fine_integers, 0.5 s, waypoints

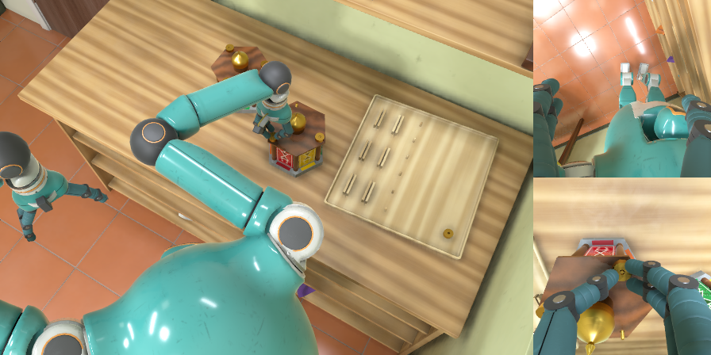R 388 -357 157, 4 2 -100, 84 54 4, 7, tips 0 -12 146, 12 11 147, -12 12 147. L 300 146 376, 0 0 -100, 0 -100 0, 126, tips 0 75 145, 12 -74 147, -12 -74 147. Base. Camera -225 -51 1257, 41 -19 -89, -47 -88 -3
38785,-35674,15695,14948,27372,556,682,0,-1239,14562,1152,1125,14679,-1151,1181,14714,30041,14587,37636,-31410,-5,-45,12610,0,7515,14544,1151,-7408,14653,-1152,-7409,14653,0,0,0

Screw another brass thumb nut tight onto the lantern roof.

38795,-35821,15707,-1561,31426,597,715,0,-1215,14592,1152,1190,14646,-1151,1144,14701,30053,14603,37602,-31405,-3,-34,12610,0,7515,14544,1151,-7409,14653,-1152,-7409,14653,-6,-4,0
